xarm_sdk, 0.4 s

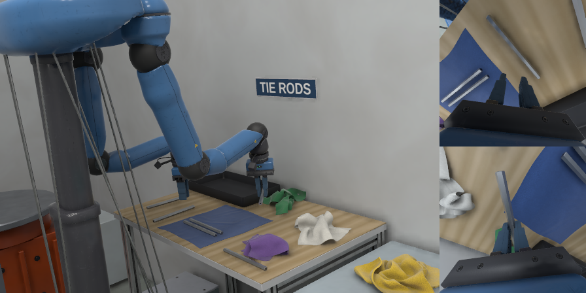R 526 -123 973, 7 6 -100, -68 73 -1, 12. L 380 175 942, 0 -1 -100, 75 66 -1, 29. Base. Camera -632 -1452 1544, 58 78 -22, 79 -61 -9
right.set_servo_cartesian([525.6, -122.9, 973.1, -179.6, 5.2, -137.2])
right.set_gripper_position(113)
left.set_servo_cartesian([380.3, 175.1, 941.5, -179.7, 0.5, 131.2])
left.set_gripper_position(267)
base.move(0.0, 0.0, 0.0)

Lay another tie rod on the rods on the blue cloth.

right.set_servo_cartesian([457.1, -79.0, 984.2, -179.9, 5.0, -120.2])
right.set_gripper_position(3)
left.set_servo_cartesian([392.8, 243.0, 941.5, -180.2, 0.2, 147.9])
base.move(0.1, 0.1, 0.0)
